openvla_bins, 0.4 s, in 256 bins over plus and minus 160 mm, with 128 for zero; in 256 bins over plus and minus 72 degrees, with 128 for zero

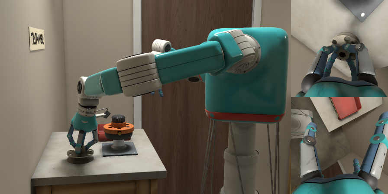R -5 -30 1515, -37 93 -7, -50 -13 86, 126, tips 0 -73 123, 96 0 108, 0 73 123, -97 0 108. L -217 164 1110, -22 90 37, 97 22 6, 18, tips 0 17 122, 8 0 122, 0 -14 122, -30 0 122. Base. Camera 388, 0 -99 -16

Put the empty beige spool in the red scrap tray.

128 128 128 128 128 128 255 128 128 128 128 128 128 128 128 128 128 128 128 126 86 138 128 128 128 6 128 128 128 129 128 129 128 128 128 129 128 127 128 128 128
